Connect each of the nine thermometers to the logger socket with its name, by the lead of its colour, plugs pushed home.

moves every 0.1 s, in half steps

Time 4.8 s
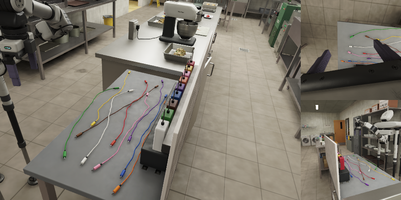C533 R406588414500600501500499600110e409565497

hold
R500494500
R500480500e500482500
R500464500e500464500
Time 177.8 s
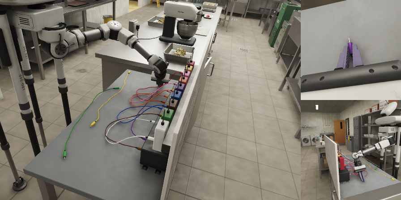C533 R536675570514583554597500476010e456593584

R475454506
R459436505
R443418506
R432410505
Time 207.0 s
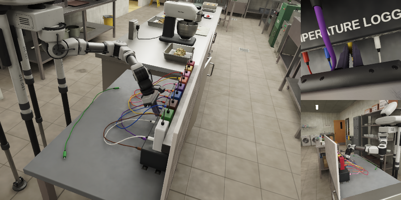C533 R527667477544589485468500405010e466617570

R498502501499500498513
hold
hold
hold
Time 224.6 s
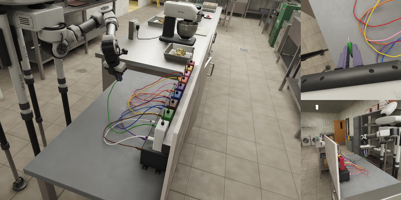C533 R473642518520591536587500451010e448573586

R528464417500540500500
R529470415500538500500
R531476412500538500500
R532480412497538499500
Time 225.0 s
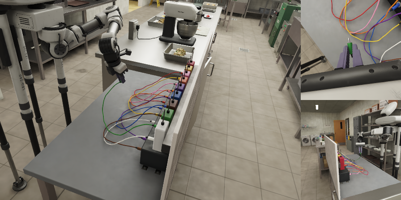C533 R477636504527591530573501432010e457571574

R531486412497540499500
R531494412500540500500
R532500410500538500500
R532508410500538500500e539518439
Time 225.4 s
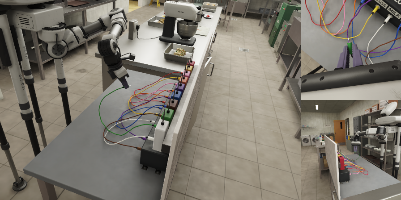C533 R484634483535591520549501413010e465571562

R531514412498538501500
R531524412498540501500
R531530414499540498500
R530538419499540498500
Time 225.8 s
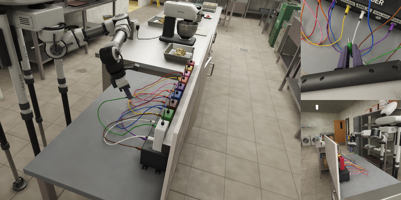C533 R490638466539592510524500403010e472576550

R530546423500538500500
R527554428498538501500
R527562434498538501500
R525568441500540500500
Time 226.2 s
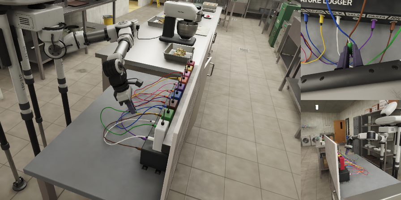C533 R496648451540592499498500400010e477583542

R526572452500538500500
R526568471500534500500
R527562491498528501500
R531550517498522501500
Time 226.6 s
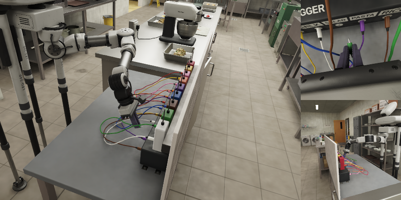C533 R501662444539592490474500403010e478591539

R535540531497514499500
R529524531500508500500
R518512517
R509504508
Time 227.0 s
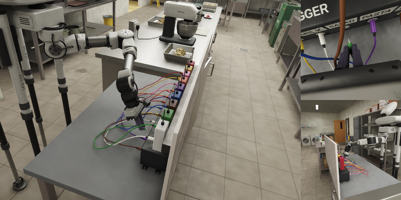C533 R506667448538591486467500406010e478594545

hold
hold
hold
R506498498
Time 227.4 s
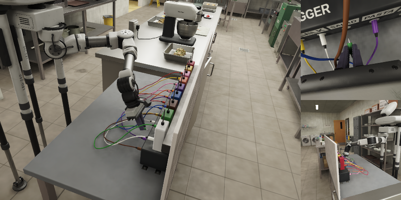C533 R507668449538592487467500406010e477594545

R513500496
R519500494
R519500494
R517500493
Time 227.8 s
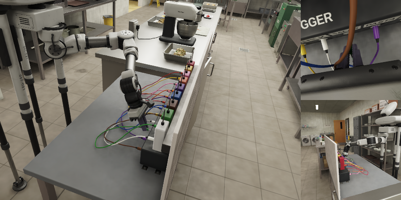C533 R510668448538592487467500406010e478594544

R515500493
R513500496
R514500498
R515500495
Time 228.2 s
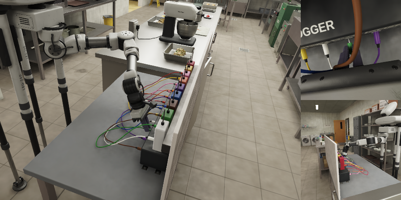C533 R513668447538592487467500406010e478595543

R517500494
R519500494
R519500494
R515500495499500498500
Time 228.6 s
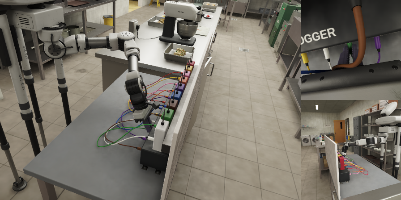C533 R516668446537592487467500406010e478595542

hold
hold
R506500500
R503500501
R499500503
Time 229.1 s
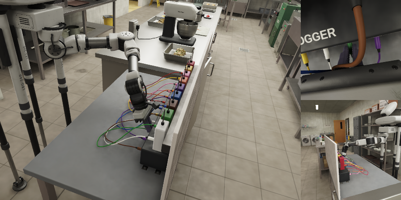C533 R516668446538592486467500406010e478595542

R498500501499500498513
hold
hold
hold
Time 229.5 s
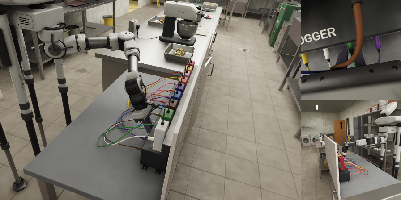C533 R516668446538591486467500406023e478595542

hold
hold
R498498501
R496492501
R490484503
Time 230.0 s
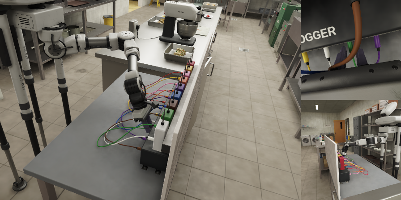C533 R515667446538591486467500406023e478595542

R481470506499500496500
R472452511497500490500
R459434515494500483500
R449422517492500475500
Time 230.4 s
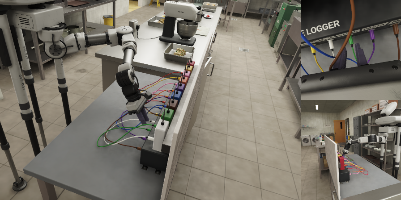C533 R509656449546587484467500406023e477589547

R443414518491500471500
R445408518491500471500
R451404516491498471500
R458400514489500474500
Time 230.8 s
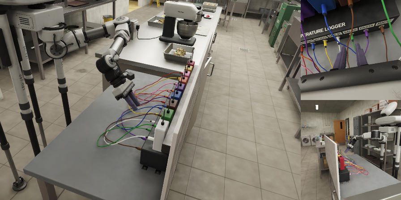C533 R499640452561577479467500406023e472579553

R468396510492500482500
R479394507e485478518
R494404502e492490507
R506420498e494490502
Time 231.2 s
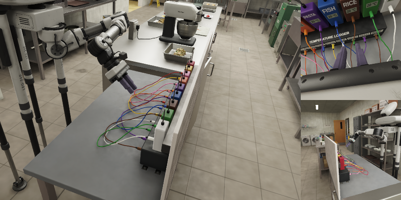C533 R494618454567571476467500406023e469573557

R511444496
R508466498
R506488498
hold
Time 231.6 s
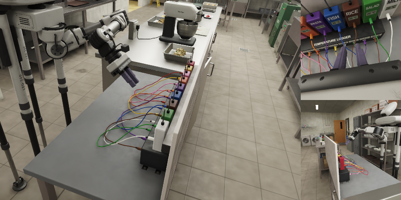C533 R496611453566571476467500406023e468571557

hold
R500500500
hold
hold
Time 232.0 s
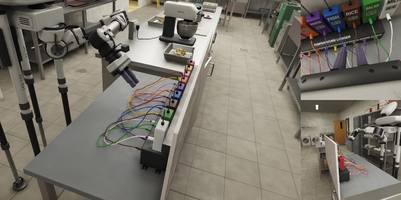C533 R496611453566571476467500406023e468571557

hold
hold
hold
hold
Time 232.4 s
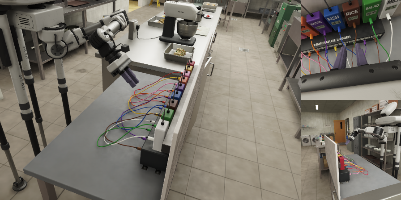C533 R496611453566571476467500406023e468571557

done
